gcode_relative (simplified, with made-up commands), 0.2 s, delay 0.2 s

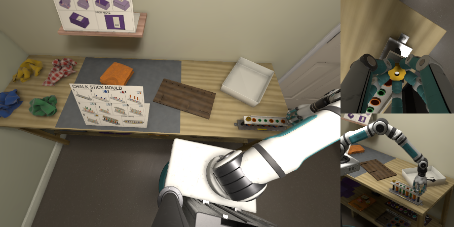R 483 -467 114, 0 0 -100, -96 29 0, 24, tips 0 -20 146, 19 -6 147, 11 16 147, -13 16 147, -19 -7 147. Base. Head 12 64. Camera 3 196 895, 43 9 -90, 21 -98 0

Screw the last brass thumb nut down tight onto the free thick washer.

G91 G1 X0.0 Y0.0 Z0.0 A0.0 B0.0 C-0.3 S27.3
M100 (thumb) 0.0 -1.1 0.0
M100 (middle) 1.3 0.5 0.3
M100 (ring) -1.3 0.7 0.1
